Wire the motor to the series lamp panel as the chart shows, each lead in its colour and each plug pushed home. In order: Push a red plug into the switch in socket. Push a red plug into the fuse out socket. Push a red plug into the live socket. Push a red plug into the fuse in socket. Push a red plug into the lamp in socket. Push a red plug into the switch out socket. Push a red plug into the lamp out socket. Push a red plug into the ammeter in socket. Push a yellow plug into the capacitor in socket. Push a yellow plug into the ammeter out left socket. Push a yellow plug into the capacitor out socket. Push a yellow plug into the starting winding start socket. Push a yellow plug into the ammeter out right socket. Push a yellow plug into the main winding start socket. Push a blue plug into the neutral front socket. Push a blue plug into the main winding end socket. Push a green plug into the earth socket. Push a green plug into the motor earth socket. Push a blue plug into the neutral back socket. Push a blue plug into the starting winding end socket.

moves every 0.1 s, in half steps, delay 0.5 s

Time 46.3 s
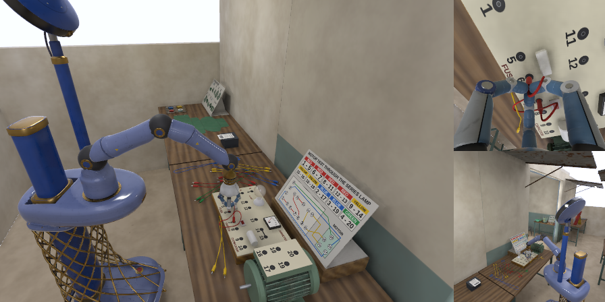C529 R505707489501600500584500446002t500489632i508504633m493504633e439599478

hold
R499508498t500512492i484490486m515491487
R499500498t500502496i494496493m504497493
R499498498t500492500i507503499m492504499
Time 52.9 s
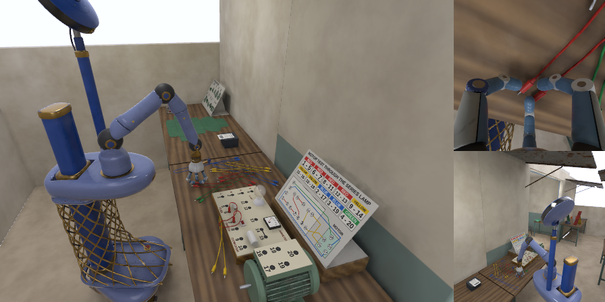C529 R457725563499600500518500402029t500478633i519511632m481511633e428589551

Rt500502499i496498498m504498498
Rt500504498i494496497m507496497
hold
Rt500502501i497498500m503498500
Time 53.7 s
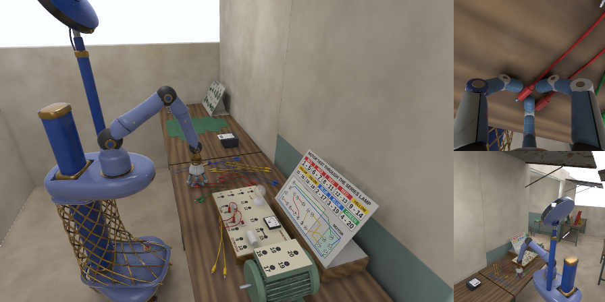C529 R457728563499600500518500402019t500481629i515508629m485508629e429590551

R500500500t500515491i482490485m518490485
Rt500513492i487491489m514491488
Rt500514493i486491489m513490489
Rt500510496i490493493m509492493
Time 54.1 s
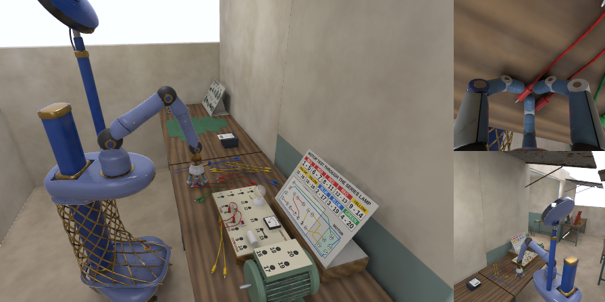C529 R457728563499600500518500402016t500482629i513508629m487508629e429590551

Rt500511496i489492493
Rt500511495m510491492
R499500498i488491491
R501498497t500514492i486490488m513489488
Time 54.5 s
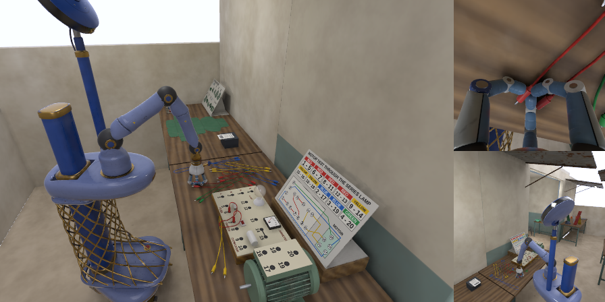C529 R457728563499600500518500402007t500486628i509506627m493507627e428590551

R502490499t500515491i484489486m514488486
R500480500i485489487m513489487
R498456501t500511494i489491491m509491491
R500438500t500510495i490492492m509491492
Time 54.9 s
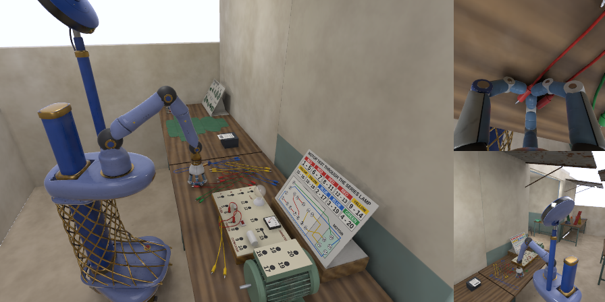C529 R457728563499600500518500402007t500486630i508507629m493507629e428590551

R500440500t500510494m509491491e472458481
R500456500t500512493i488491490m510490490
R500476500t500511493i490492491m508491491
Rt500509495i492493494m506492494
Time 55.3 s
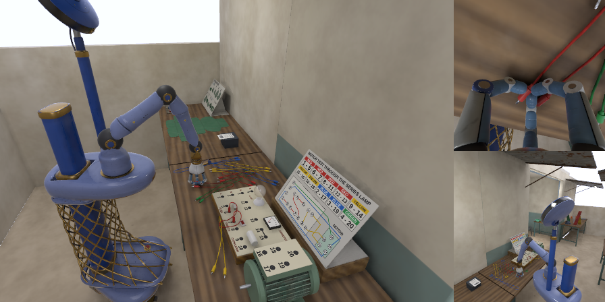C529 R457724563499600500518500402007t500487631i508507630m494508630e426586550

hold
Rt500508495i493493494
Rm505493494
hold
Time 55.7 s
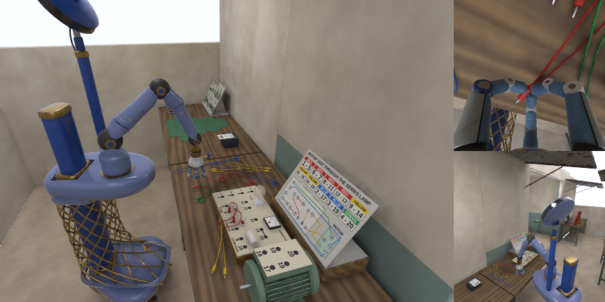C529 R457713563500600500518500402007t500487631i508507630m494508630e421579547

R502498499i494494494
R504492498500498500500m505493495
R506484499500496500500
R511474499502496499500
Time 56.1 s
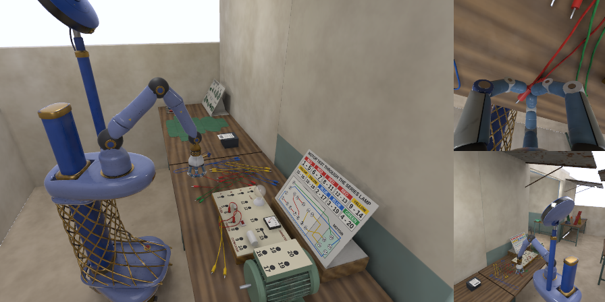C529 R457713563499600500518500402007t500486632i508507630m494508630e421579547

R517462498502494499500
R523448497500492500500
R529436496500490500500
R536424495500486500500i493493494m505492494
R540412494500484500500i494494495m504493495
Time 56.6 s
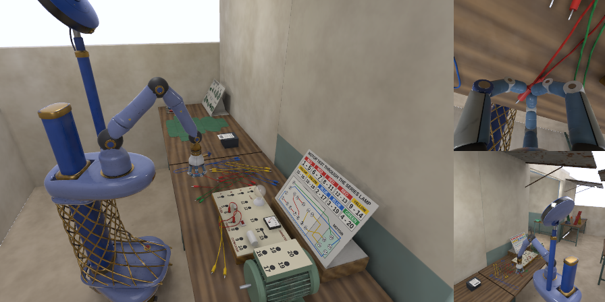C529 R458711562499600500519500402007t500486632i508507630m494508630e420578546

R546398493500484500500t500509494i492493494m506492494
R551388493498482501500t500511493i491492492m507491492
R551382493498480501500t500512492i490491491m509491491
R549378494500478500500
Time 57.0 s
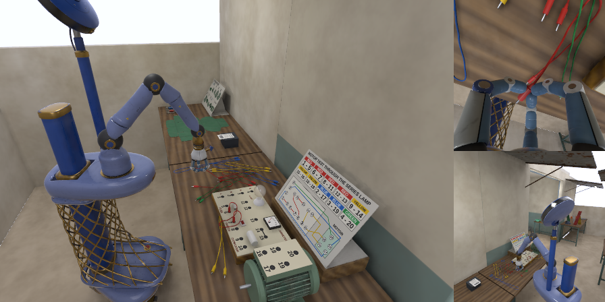C529 R464699562500600501526501403007t500486632i508507630m494508630e415572542

R546376493500480500500t500511492
R544374493500480500500m508491491
R540376494501480497500
R537374494502478495500
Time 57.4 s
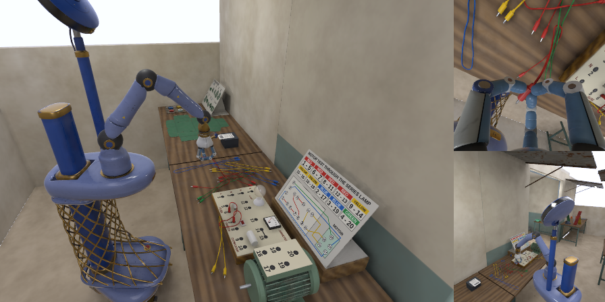C529 R474676560500600500538500408007t500486632i508507630m494508630e410567537

R534374496502478490500
R531372495501478486500
R527372495502478483500
R526376493502480478500
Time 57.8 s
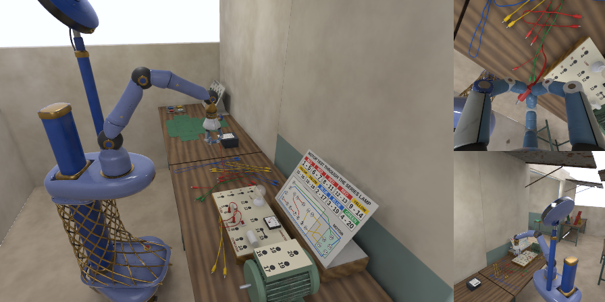C529 R483649559501600501552500415007t500487631i508507630m494508630e408565534

R524388494501482477500
R520400496501484477500
R519412497501486477500
R514426497502488478500
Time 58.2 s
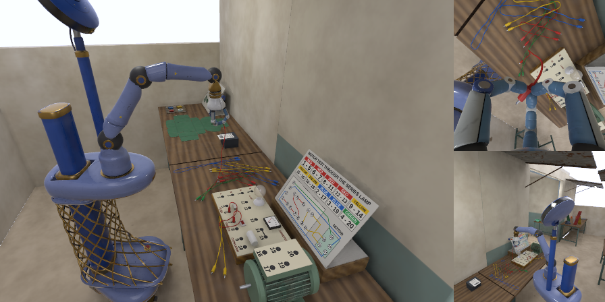C529 R490622558509600503565496424007t500487631i508507630m494508630e406564533

R512440498503490480500
R511452499502492483500t500508495i494493495m504493495
R506466499500494487500
R504478500500496491500
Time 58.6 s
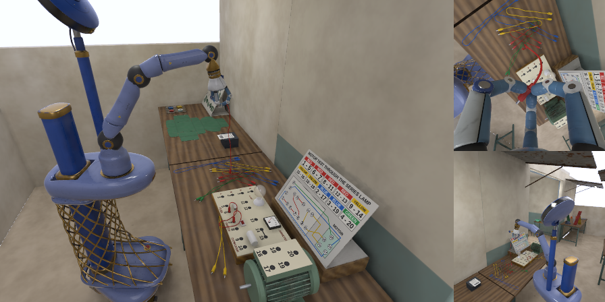C529 R495598557525597506573485433007t500487631i508507630m494508630e405563532

R502490499
hold
hold
hold
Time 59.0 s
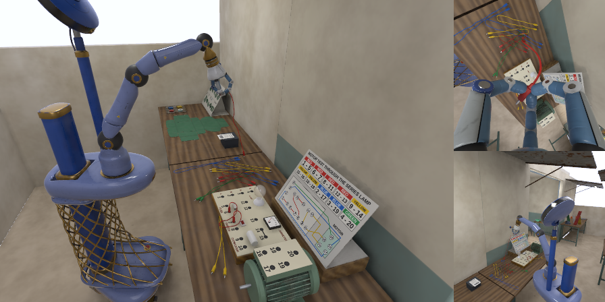C529 R498586556537592510575476438007t500486631i508507630m494508630e403562531

hold
hold
hold
hold
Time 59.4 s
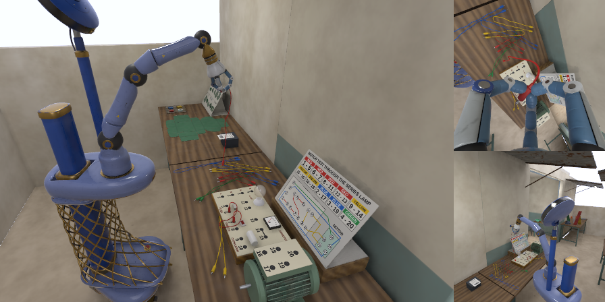C529 R498584556539591510575474439007t500486631i508507631m493508630e403562531

hold
hold
hold
hold
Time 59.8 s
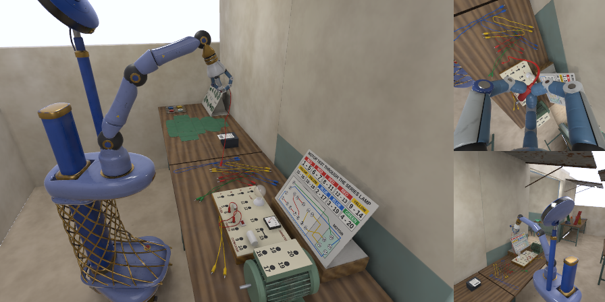C529 R498584556539591510575474439007t500486631i508507631m493508630e402562531

hold
hold
R500498500
hold
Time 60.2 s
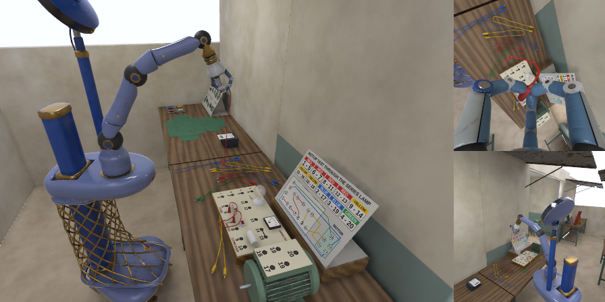C529 R498584556539591510575474439007t500486631i508507631m493508630e402562531

hold
R500500500
hold
hold
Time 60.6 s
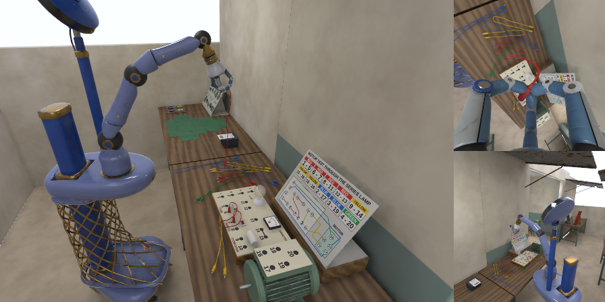C529 R498584556539591510575474439007t500486631i508507631m493508630e403562531

hold
hold
hold
hold
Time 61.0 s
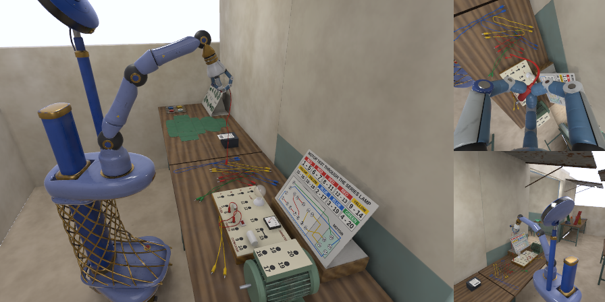C529 R498584556539591510575474439007t500486631i508507631m493508630e403562531

hold
hold
hold
hold
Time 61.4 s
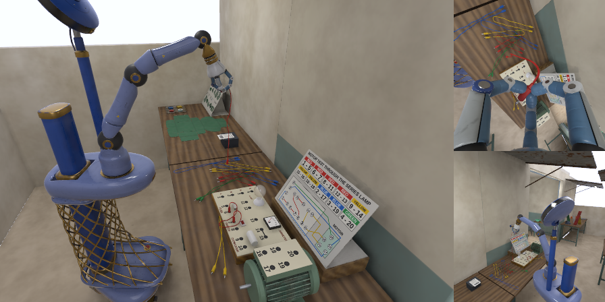C529 R498584556539591510575474439007t500486631i508507631m493508630e403562531

hold
hold
hold
hold
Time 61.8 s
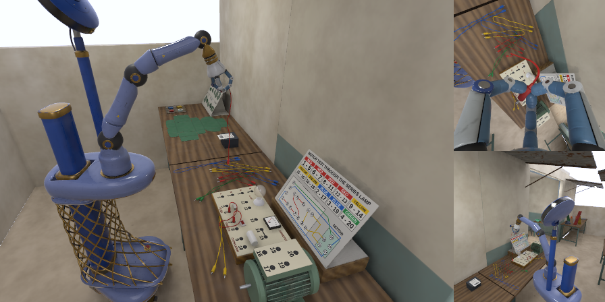C529 R498584556539591510575474439007t500486631i508507631m493508630e403562531

hold
hold
hold
hold
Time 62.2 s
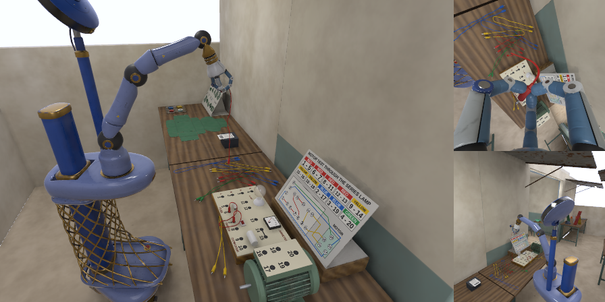C529 R498584556539591510575474439007t500486631i508507631m493508630e403562531

hold
hold
Rt500509494i495492495m503493496
hold
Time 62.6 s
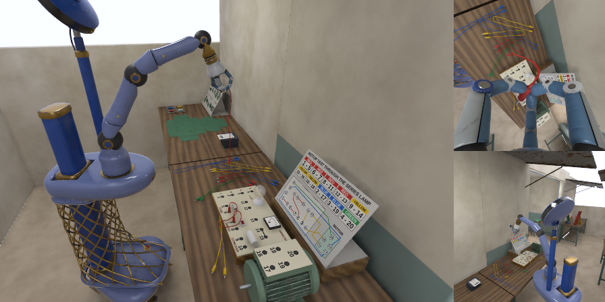C529 R498584556539591510575474439007t500486631i508507631m493508630e403562531

hold
hold
hold
hold
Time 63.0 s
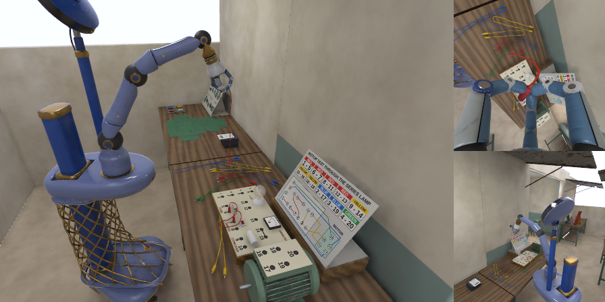C529 R498584556539591510575474439007t500486631i508507631m493508630e403562531

hold
hold
hold
hold
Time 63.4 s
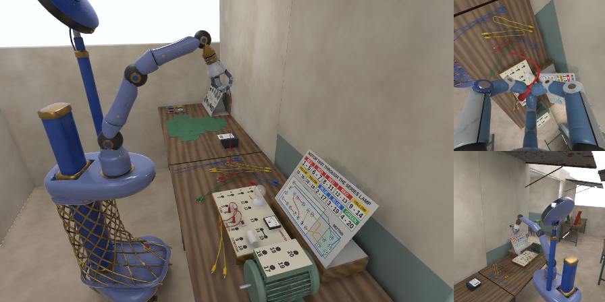C529 R498584556539591510575474439007t500486631i508507631m493508630e403562531

hold
R497500495498500501500
R493502488496498502500
R491504480496496505500
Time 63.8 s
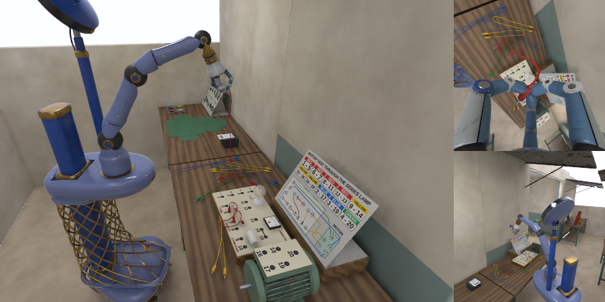C529 R498584556539591510575474439007t500486631i508507631m493508630e403562531

R487504471496494505500
R481508460494492506500
R475508452490488507500
R472512443490486510500i494492494m504492495
R469514433490486510500
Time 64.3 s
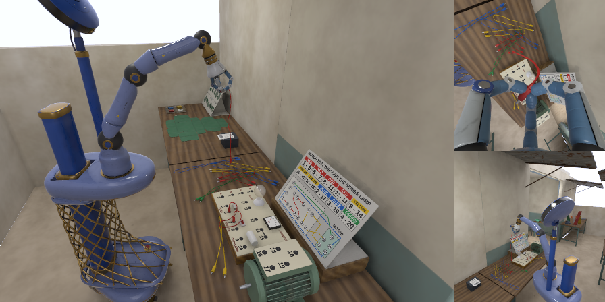C529 R497585555538592509576474440007t500486631i508507631m493508630e402561530

R464518424490484512500t500511492i493491493m505491494
R459522420489480513500t500512492i491490492m507491493
R460532417488476516500t500512491i491490491m507490492
R460540417489474517500
